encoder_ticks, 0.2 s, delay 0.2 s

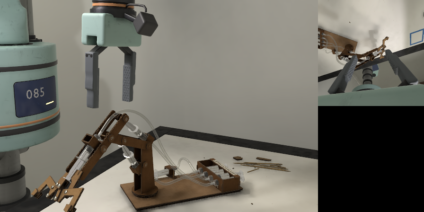R joints 19 42 -4 100 0 38 -14, 545 -225 239, -2 -4 -100, -15 -99 5, 70. Torso joints 242. Camera 856 -684 356, -43 87 -23, 89 45 1
2267,2529,1997,3187,2054,2478,1884,70,242

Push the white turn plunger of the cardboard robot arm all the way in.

2085,2580,1936,3135,2073,2504,2132,64,241
